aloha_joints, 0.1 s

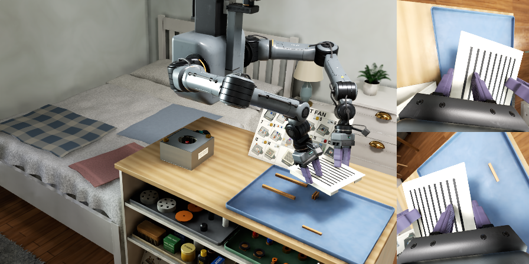R joints 101 26 -118 104 -52 -14 5, 538 -78 159, 36 15 -92, -29 -92 -27, 43. L joints 93 29 -107 87 -51 2 -45, 587 80 160, 21 -33 -92, -28 -92 26, 44. Torso joints 491. Base. Camera 993 -1444 1004, -53 73 -44, 80 60 2
[1.615, 0.509, -1.867, 1.525, -0.897, 0.036, -0.791, 0.47, 1.764, 0.451, -2.053, 1.816, -0.902, -0.252, 0.089, 0.46, 0.491, 0.000, 0.000, 0.000]

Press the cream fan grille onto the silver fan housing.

[1.612, 0.510, -1.864, 1.530, -0.892, 0.041, -0.789, 0.45, 1.762, 0.453, -2.050, 1.820, -0.894, -0.256, 0.091, 0.45, 0.492, -0.002, -0.001, 0.003]
